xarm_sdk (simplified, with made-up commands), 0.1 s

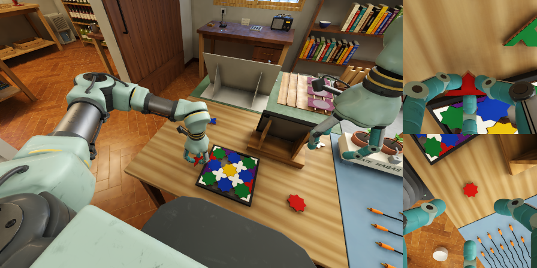R 444 -160 306, 0 0 -100, 51 -86 0, 67, tips 0 -42 147, 36 21 147, -36 21 147. L 432 190 48, 0 0 -100, 98 19 0, 18, tips 0 15 146, 16 -10 146, -14 -9 146. Base. Head 23 47. Camera 99 32 601, 62 26 -74, 39 -92 0
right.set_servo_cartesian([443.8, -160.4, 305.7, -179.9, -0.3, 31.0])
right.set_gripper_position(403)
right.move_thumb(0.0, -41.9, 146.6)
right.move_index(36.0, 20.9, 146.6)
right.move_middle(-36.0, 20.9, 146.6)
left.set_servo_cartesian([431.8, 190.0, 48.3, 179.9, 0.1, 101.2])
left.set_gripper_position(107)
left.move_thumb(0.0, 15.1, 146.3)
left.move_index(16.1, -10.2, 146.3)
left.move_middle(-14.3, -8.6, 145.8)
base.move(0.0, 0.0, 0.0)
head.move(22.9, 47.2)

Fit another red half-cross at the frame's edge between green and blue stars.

right.set_servo_cartesian([443.9, -160.6, 305.8, -179.9, -0.4, 31.0])
right.move_thumb(0.0, -42.0, 146.5)
right.move_index(36.1, 20.9, 146.5)
right.move_middle(-36.1, 21.2, 146.4)
left.set_servo_cartesian([410.2, 158.8, 56.1, 180.0, 0.1, 79.7])
left.set_gripper_position(19)
left.move_thumb(0.0, 9.0, 143.5)
left.move_index(8.1, -4.2, 142.3)
left.move_middle(-8.8, -5.6, 143.2)
